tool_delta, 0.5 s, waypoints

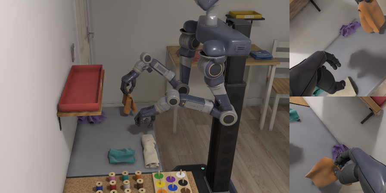R -95 790 1639, -6 100 -3, -89 -7 -46, 0, tips 17 46 121, 24 59 125, 6 57 124, -10 43 56, -22 42 51. L 1 864 1398, -17 98 3, 97 18 -17, 40, tips 15 -20 124, 24 -74 125, 6 -74 125, -10 -40 66, -22 -39 60. Base. Camera 942, 0 44 90, 100 0 0

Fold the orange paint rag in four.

R469509505500499519500t500514494i497489496m499490496r500500500l500500500 L500500500500500500501t501500500i500500500m500500500r500500499l500500500 B500499500
